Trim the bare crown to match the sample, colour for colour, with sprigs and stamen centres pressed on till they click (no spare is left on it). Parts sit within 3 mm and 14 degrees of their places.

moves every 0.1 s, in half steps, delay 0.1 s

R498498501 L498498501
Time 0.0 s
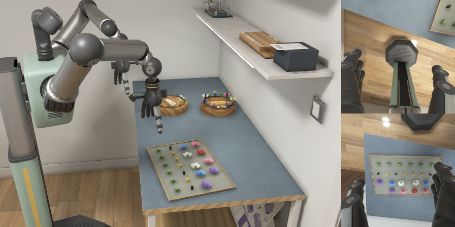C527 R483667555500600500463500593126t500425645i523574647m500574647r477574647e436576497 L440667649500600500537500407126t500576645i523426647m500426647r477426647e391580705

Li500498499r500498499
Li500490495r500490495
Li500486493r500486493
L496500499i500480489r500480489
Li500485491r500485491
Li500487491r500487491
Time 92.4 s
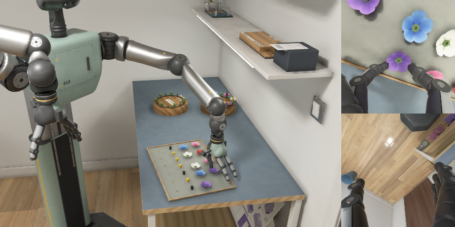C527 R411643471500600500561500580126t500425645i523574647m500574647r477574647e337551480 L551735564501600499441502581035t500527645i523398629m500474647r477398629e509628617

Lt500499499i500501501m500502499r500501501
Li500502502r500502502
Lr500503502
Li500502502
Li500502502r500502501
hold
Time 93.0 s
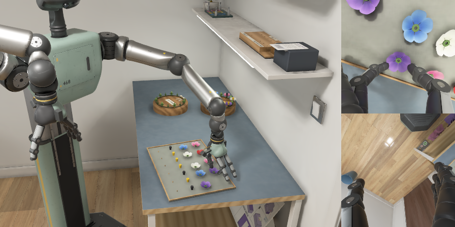C527 R411643471500600500561500580126t500425645i523574647m500574647r477574647e337551480 L551735564501600499441502581034t500527645i523400631m500475646r477401632e509628617

L498492501
L499482502
L497470510500496500500
L491464525500490500500
L486466552500484500500
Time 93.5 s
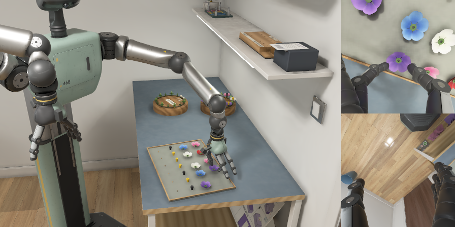C527 R411643470500600500561500580126t500425645i523574647m500574647r477574647e337551480 L551731566501600499440502580034t500527645i523401632m500475646r477401632e510626619

L480476584500478500500e511480590
L476486603500476500500e503482606
L475490607499478502500e495488604
L475490607499478502500
L474490603500478500500
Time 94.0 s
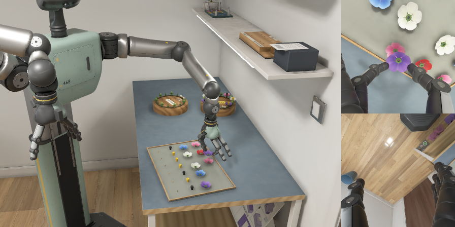C527 R411643471500600500561500580126t500425645i523574647m500574647r477574647e337551480 L546726590501600499425502566034t500527645i523401632m500475646r477401632e512620645

L474492603500478500500
L474492605499478502500
L474490605499478502500
L474490603500478500500
L474492605502478501500
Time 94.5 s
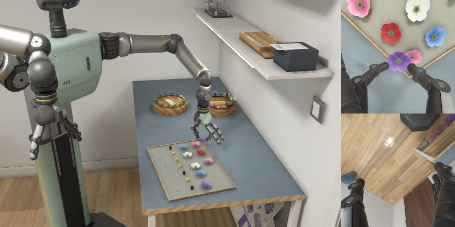C527 R411643471500600500561500580126t500425645i523574647m500574647r477574647e337551480 L540723619501600498412502548034t500527645i523401632m500475646r477401632e504618673

L474492603502478501500
L474490603500478500500
L474490605499476502500
L473490602499478502500
L473492602500478500500
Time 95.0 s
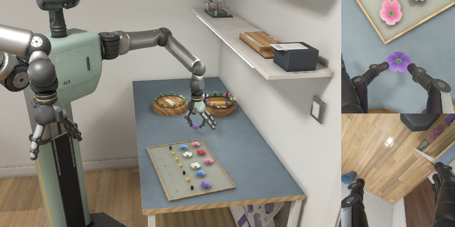C527 R411643471500600500561500580126t500425645i523574647m500574647r477574647e337551480 L534722648501600499404501528034t500527645i523401632m500475646r477401632e490615694

L474490605500478500500
L474490603500478500500
Re502500499 L474490603502478501500e439492542
L474490603502478501500
L474492603500478500500
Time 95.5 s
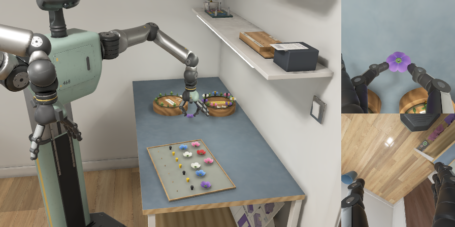C527 R411643471500600500561500580126t500425645i523574647m500574647r477574647e338551480 L528719677501600499400501507034t500527645i523401632m500475646r477401632e473611709

L474492603500478500500
L474490605500476500500
L474488605501476498500
L475490601502478499500e458500518
L473490602502478501500e465500513
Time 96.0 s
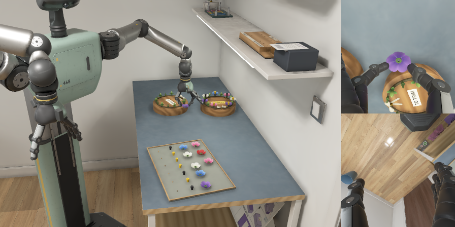C527 R411643471500600500561500580126t500425645i523574647m500574647r477574647e338551480 L522717706502600500401502485034t500527645i523401632m500475646r477401632e458608716

L474490603500478500500
L474490603500478500500
L474490603500478500500
L474490605502478499500
L474490605502478499500
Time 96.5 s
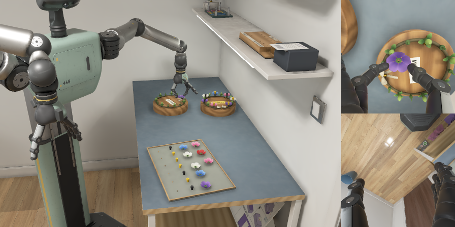C527 R411643471500600500561500580126t500425645i523574647m500574647r477574647e338551480 L516715735501600500407501464034t500527645i523401632m500475646r477401632e452607718

L473490602500478500500
L478494591500480500500
L483504570500482500500
L488512544502488501500
L493514517502496499500
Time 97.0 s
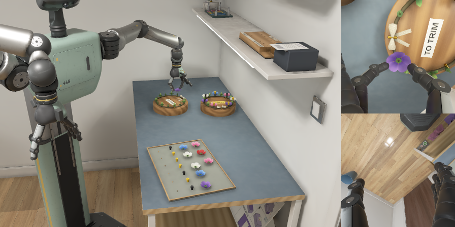C527 R411643471500600500561500580126t500425645i523574647m500574647r477574647e338551480 L511715760501600499415501447034t500527645i523401632m500475646r477401632e457609717

L495510503
hold
hold
hold
hold
hold
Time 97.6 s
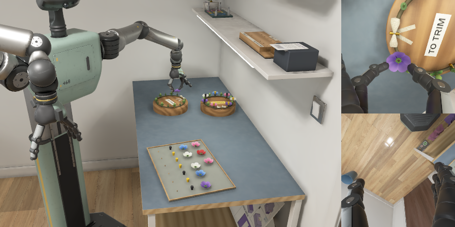C527 R411643471500600500561500580126t500425645i523574647m500574647r477574647e338551480 L511717761502600500415502447034t500527645i523401632m500475646r477401632e458611716

hold
L497498497
hold
hold
L498498499
hold
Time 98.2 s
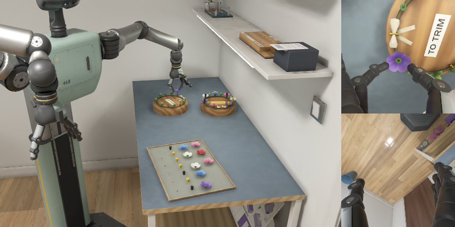C527 R411643471500600500561500580126t500425645i523574647m500574647r477574647e338551480 L511718760502600500415502447034t500527645i523401632m500475646r477401632e458611717

hold
L498500499
L498504499
L498506499
L498506501
L498504499
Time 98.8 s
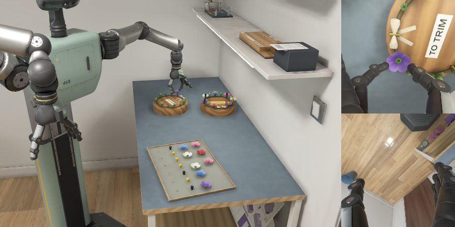C527 R411643471500600500561500580126t500425645i523574647m500574647r477574647e338551480 L511719760502600500415501447034t500527645i523401632m500475646r477401632e458611716

hold
hold
hold
L496504501
L496510501
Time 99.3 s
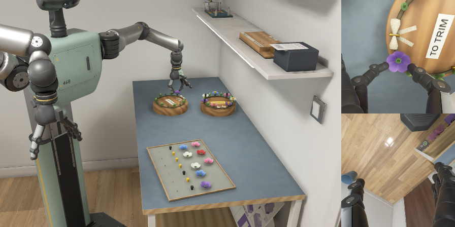C527 R411643471500600500561500580126t500425645i523574647m500574647r477574647e338551480 L511720760502600500415502447034t500527645i523401632m500475646r477401632e459612716

hold
L496500501
hold
hold
L498500499t500499500
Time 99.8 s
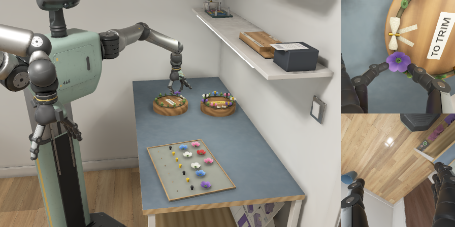C527 R411643471500600500561500580126t500425645i523574647m500574647r477574647e338551480 L511721761502600500415501447034t500527645i523401632m500475646r477401632e459613716

Lm500501500
Lt500501500m500499500
L498494499
L496482499t500502500m500499500
L497468495m500498500
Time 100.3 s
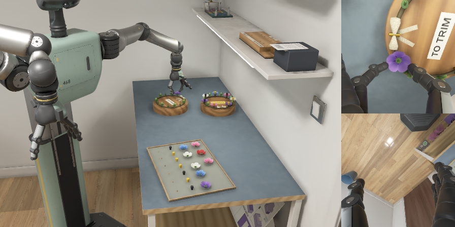C527 R411643471500600500561500580126t500425645i523574647m500574647r477574647e338551480 L511721761502600500415502447036t500528645i523401632m500474646r477401632e459613716

L497464481500510500500t500504500i500499499m500496500r500499499
L500468461500520500500t500504500i500498498m500496500r500497498
L502480430500530500500i500497498m500497500e462484511
L504494402499540502500r500498498
L507502390499548502500i500499499r500499499
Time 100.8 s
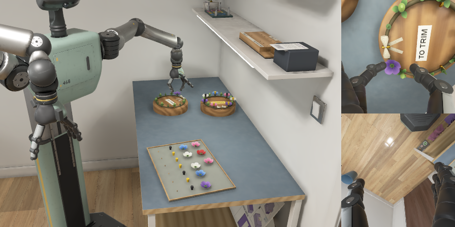C527 R411643471500600500561500580126t500425645i523574647m500574647r477574647e338551480 L511714749502600500407502463044t500532645i523398630m500470647r477398630e452607719

L507504390498554499500i500499499
L506506392498558499500
L505506389498560499500i500497497
L504506391500558500500
L506504392500556500500
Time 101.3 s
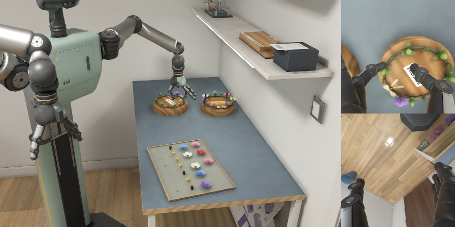C527 R411643471500600500561500580126t500425645i523574647m500574647r477574647e338551480 L513716718502600500401502516045t500532645i523399631m500469647r477397629e449604719

L506506392498556501500e524506494
L504506391498558501500
L506504392500558500500
L506504392500558500500
L504506391500556500500
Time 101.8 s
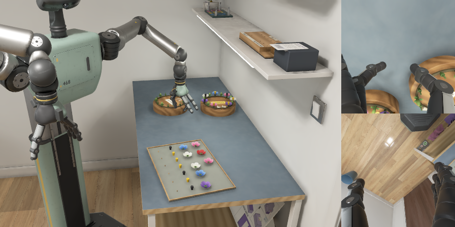C527 R411643471500600500561500580126t500425645i523574647m500574647r477574647e338551480 L515718688501600500425501566045t500532645i523400631m500469647r477397629e457604717

L505506389498558499500
L506506392498558499500
L506504392500558500500
L507504390500558500500
L507506390500558500500
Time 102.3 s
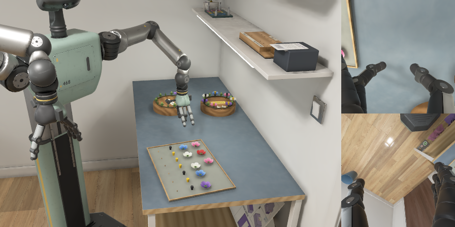C527 R411643471500600500561500580126t500425645i523574647m500574647r477574647e338551480 L516719658501600499472501596045t500532645i523400631m500469647r477397629e473609709

L506506392500556500500
L506506392500558500500e573526435
L507504390500558500500
L507504390500556500500
L504508391500556500500
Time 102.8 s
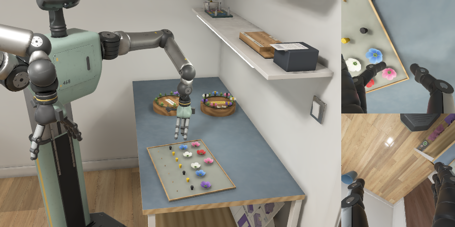C527 R411643471500600500561500580126t500425645i523574647m500574647r477574647e338551480 L518721627500600499527501596045t500532645i523400631m500469647r477397629e492617692

L506506394498554499500
L506510402498546499500
L504518416500538500500
L501526442500530500500
L500528471499520498500
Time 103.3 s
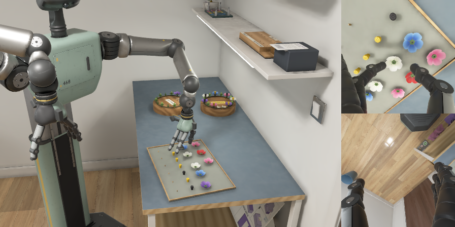C527 R411643471500600500561500580126t500425645i523574647m500574647r477574647e337551480 L519726600499600499566501575045t500532645i523400631m500469647r477397629e505623668

L500518492499510498500
L498504499
hold
hold
hold
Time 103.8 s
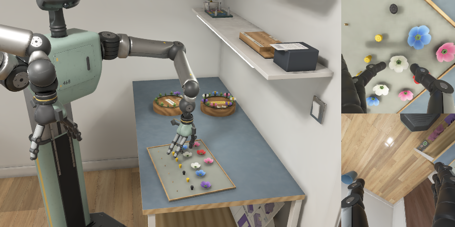C527 R411643471500600500561500580126t500425645i523574647m500574647r477574647e337551480 L519729598500600499571501571045t500532645i523400631m500469647r477397629e507626664

hold
L499498502
hold
hold
hold
L498508501500490500500
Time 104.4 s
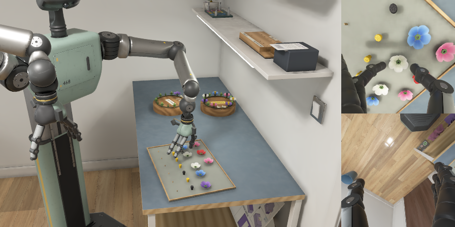C527 R411643471500600500561500580126t500425645i523574647m500574647r477574647e337551480 L520729598500600499571501571045t500532645i523400631m500469647r477397629e507626664

L498518501500482500500
L498522499500488500500
L498520499
L498516501e503504490
L498512501e502502492
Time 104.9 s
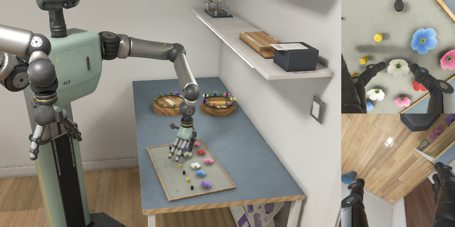C527 R411643471500600500561500580126t500425645i523574647m500574647r477574647e337551480 L519734598500600499564501577045t500532645i523400631m500469647r477397629e507628663

Le502502494
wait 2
Lt500497500i500498498m500503500
Lt500493500m500507500
Lt500490500m500510500
Lt500499500i500498498m500502500r500501501
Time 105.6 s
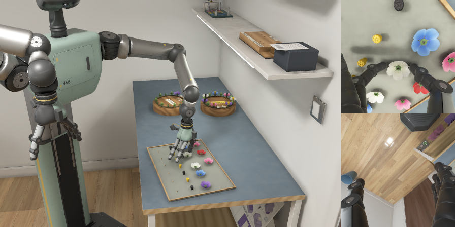C527 R411643471500600500561500580126t500425645i523574647m500574647r477574647e337551480 L519735598500600499564501576040t500530645i523400632m500472647r477397629e507628663

Lt500499500m500501500r500502502
Li500498498m500501499r500503502
Li500498498m500503499r500502502
Lt500498500
Lm500502500r500501501
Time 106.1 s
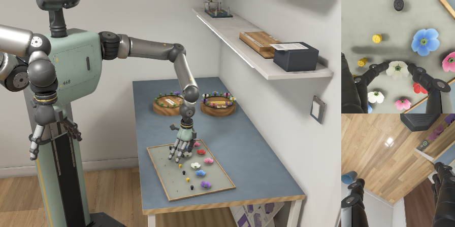C527 R411643471500600500561500580126t500425645i523574647m500574647r477574647e337551480 L519735598500600499564501576035t500527645i523402633m500475646r477400631e507628663

hold
hold
L499488502
L499474504500498500500
L496464515500494500500
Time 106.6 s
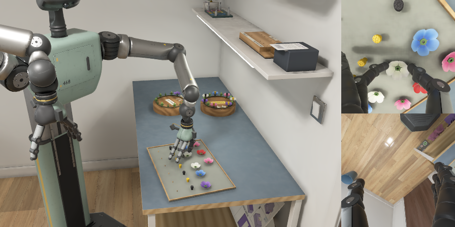C527 R411643471500600500561500580126t500425645i523574647m500574647r477574647e337551480 L519734598500600499565501576034t500527645i523403634m500475647r477401632e507628663

L491464535500490500500
L484470566500486500500
L479478594500484500500
L478484606500482500500
L478488606500482500500
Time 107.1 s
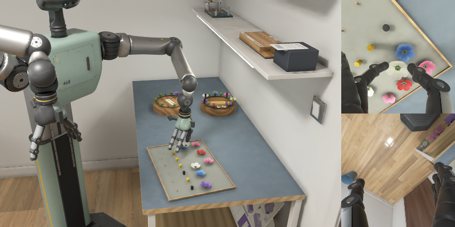C527 R411643471500600500561500580126t500425645i523574647m500574647r477574647e337551480 L517726612500600499556501583034t500527645i523403634m500475647r477401632e501622678

L478488606499484502500
L476488605499484502500
L476488603500482500500
L476486605502482501500
L476486605502484501500
